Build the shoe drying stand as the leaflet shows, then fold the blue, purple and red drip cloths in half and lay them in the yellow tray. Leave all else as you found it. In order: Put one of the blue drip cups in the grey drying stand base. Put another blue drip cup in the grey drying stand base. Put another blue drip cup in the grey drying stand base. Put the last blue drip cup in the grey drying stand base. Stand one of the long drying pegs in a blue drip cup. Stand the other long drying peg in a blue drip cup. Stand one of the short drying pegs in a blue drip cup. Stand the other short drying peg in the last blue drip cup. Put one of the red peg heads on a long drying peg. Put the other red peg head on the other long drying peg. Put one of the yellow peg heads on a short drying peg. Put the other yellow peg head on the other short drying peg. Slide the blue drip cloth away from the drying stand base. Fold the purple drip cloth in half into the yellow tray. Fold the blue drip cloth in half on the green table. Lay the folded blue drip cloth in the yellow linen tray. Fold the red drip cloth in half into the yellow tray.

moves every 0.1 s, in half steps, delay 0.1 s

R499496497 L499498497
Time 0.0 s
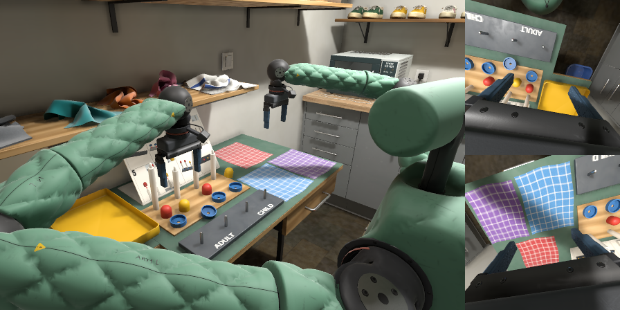C525 R548604550500600500432500426110e672569543 L466607439500600500432500426110e423570322

B495500500
B482500500
B467500501
B457500501
B453500501
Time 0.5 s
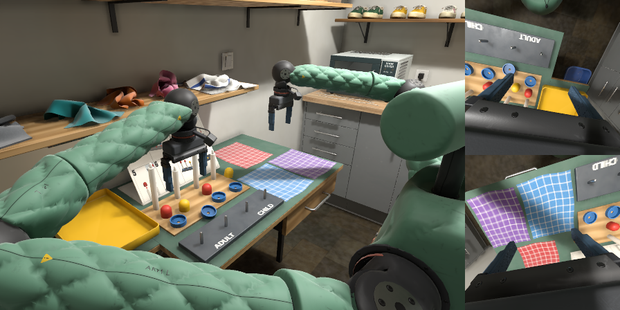C525 R554605543500600500432500426110e678569538 L473607433500600499433500426110e428569317

B459500501
L493506505 B469500500
B486500500
hold
R496502500
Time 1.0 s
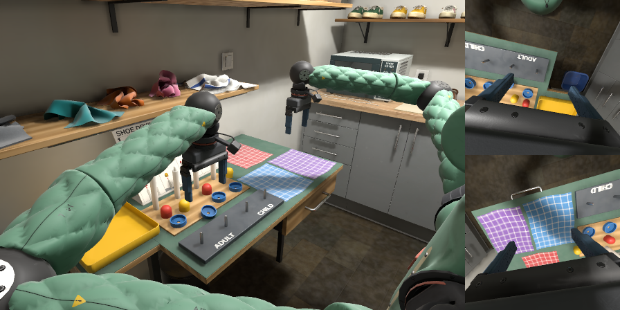C525 R566604532500600500433500426110e690569526 L485607421500600500433500426110e442570305

hold
hold
hold
hold
hold
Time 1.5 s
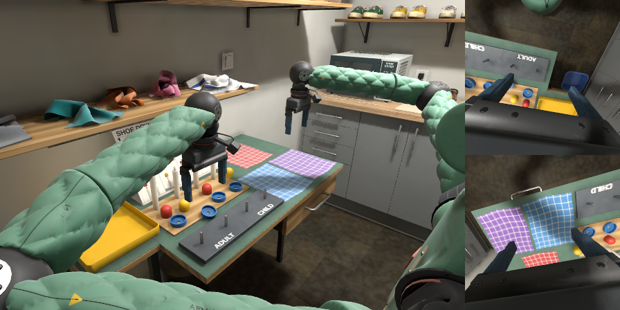C525 R566604532500600500433500426110e691569526 L485607421500600500433500426110e442570304

R498498499 L492506505
L488512512500500500494
L481524524
L473536535500500500488
L466542542
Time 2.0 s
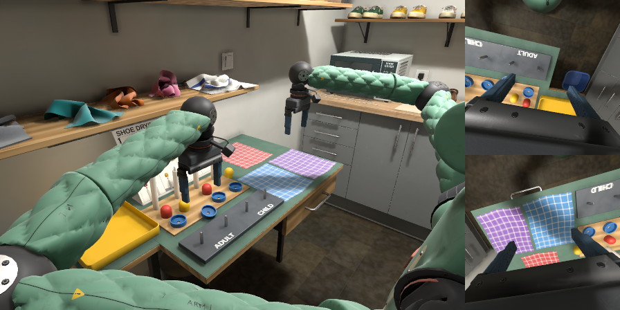C525 R566604532500600500433500426110e691569526 L482611426500600499433500426098e441571307

L464546546502500501495e495522541
L463546548e495522544
L464546546502500501495e495526544
L464546546e496526546
L463546548502500501495e496530546
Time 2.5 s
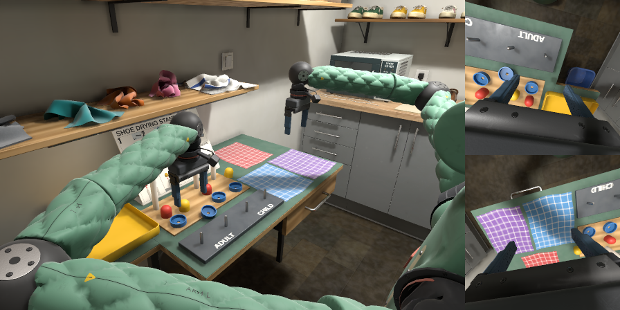C525 R566604532500600500433500426110e691569526 L471625440500600499433500426088e440577317

L463546548e498528547
L464548546500500500494e499526548
L464544546
L466544545
L473548535
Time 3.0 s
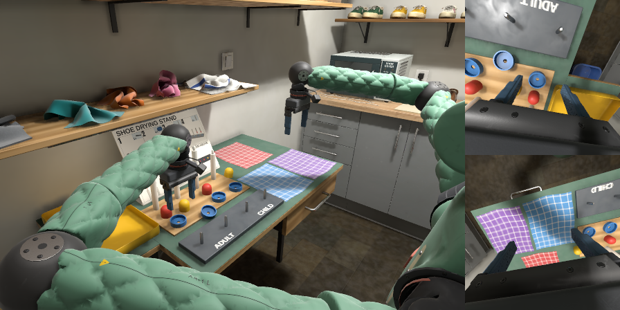C525 R566604532500600500433500426110e691569526 L461638453500600499433500426077e439583328

L479548525
L485546514
L488542509
L494530506
L498518503
